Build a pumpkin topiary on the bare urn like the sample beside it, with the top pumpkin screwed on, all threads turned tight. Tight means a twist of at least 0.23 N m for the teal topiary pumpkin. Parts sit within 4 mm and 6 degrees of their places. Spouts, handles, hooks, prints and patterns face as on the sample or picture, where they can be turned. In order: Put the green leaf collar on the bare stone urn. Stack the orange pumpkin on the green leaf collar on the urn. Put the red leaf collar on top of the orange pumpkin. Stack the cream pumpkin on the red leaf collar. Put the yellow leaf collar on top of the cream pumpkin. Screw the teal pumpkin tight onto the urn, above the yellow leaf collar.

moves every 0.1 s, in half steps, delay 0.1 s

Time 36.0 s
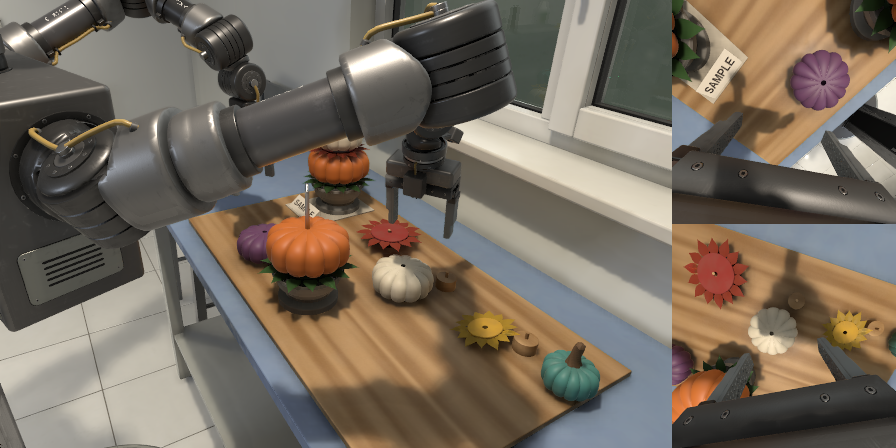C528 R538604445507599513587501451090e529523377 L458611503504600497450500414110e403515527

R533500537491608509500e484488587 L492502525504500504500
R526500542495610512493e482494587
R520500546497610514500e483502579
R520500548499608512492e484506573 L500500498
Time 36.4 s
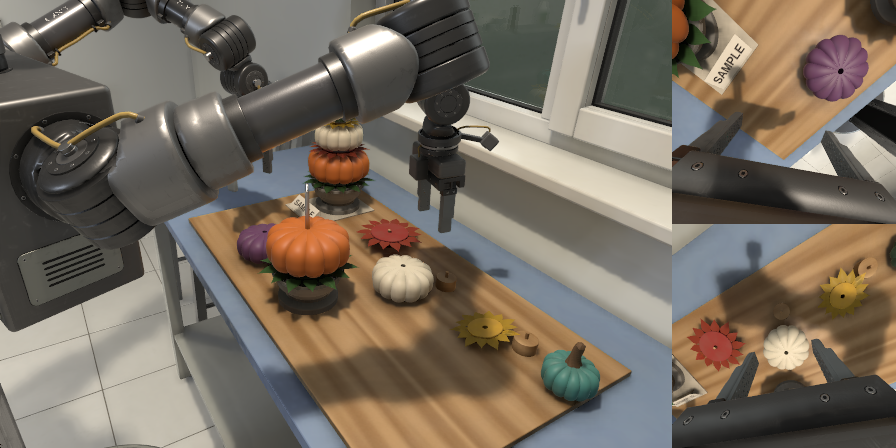C528 R546605454504600501518500402075e527521394 L456612510500600499450500414110e402515528

R517504552501610512500e486518563
R511508555505608512493e489522553
R507512559509610511500e496530540
R502516562509608509493e499534530
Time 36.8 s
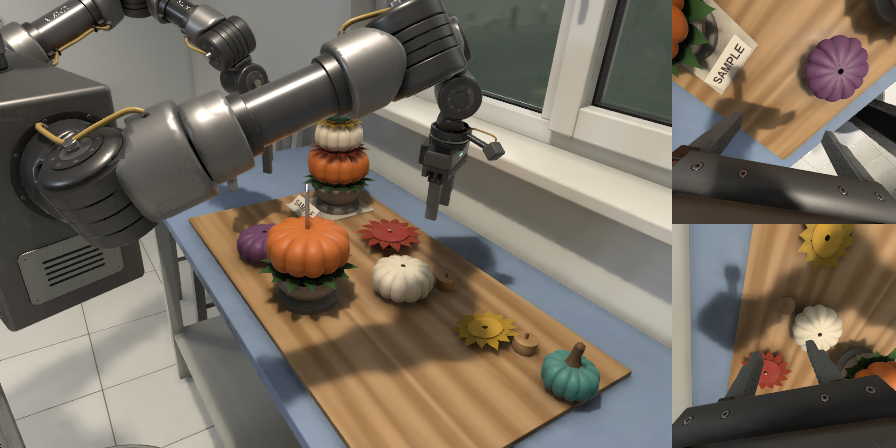C528 R549606465495600503443500418060e524524408 L456612510500600500450500414110e402515528

R498524564511608507500e504536520
R496528570514610505500e505534516
R489534573514610503500e505540514
R485540577514608501500e500544522
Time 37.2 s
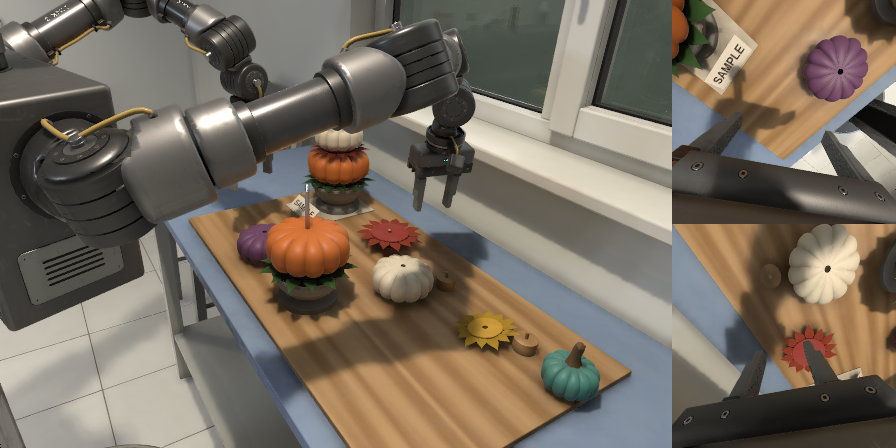C528 R549611479497599514402500481053e524531413 L456612509500600500450500414110e402515528

R479546578514610497500
R479546576514606495497
R480542568513596493500
R483536559509582493497
